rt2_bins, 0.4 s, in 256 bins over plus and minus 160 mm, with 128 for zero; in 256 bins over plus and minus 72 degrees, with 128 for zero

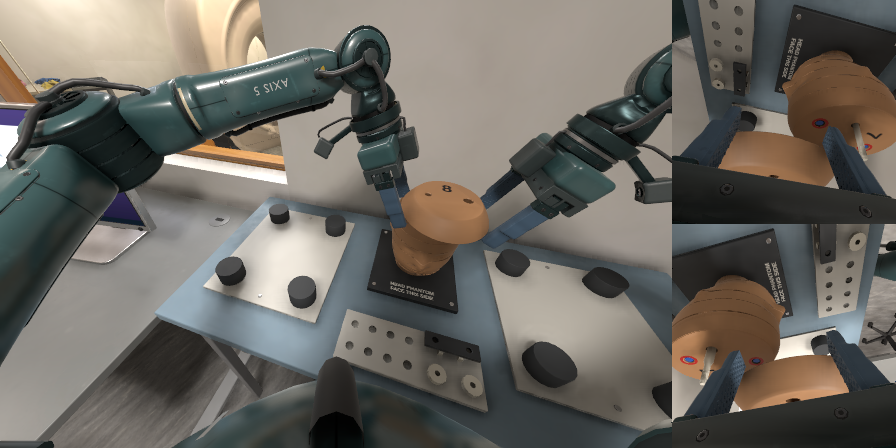R 383 -235 241, 13 39 -91, -95 31 0, 80. L 424 -109 242, -12 -39 -91, 95 -31 0, 80. Base. Head 0 40. Camera 114 0 459, 76 0 -64, 0 -100 0

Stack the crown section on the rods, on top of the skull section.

0 144 123 128 128 128 128 70 144 122 128 128 128 128 70 128 128 128 128 128
